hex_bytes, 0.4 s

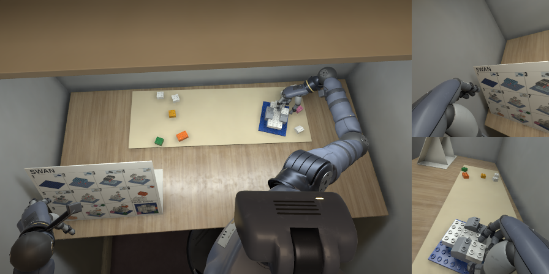R 379 1026 547, -11 91 -41, -97 -1 24, 25, tips 16 19 125, 15 74 125, 7 44 69, -10 41 61, -22 40 54. L -402 758 60, 0 100 0, 74 0 -68, 96, tips 15 12 123, 21 -106 124, 4 -106 125, -13 -107 122, -28 -104 102. Camera 1098, 2 93 37, 100 -2 0

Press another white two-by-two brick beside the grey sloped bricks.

8107FE7DE800800800BB38008008008008008008007FC8258017FB81A7FA8038107FF801800800800800000800800800800800800800800800800800800800800800
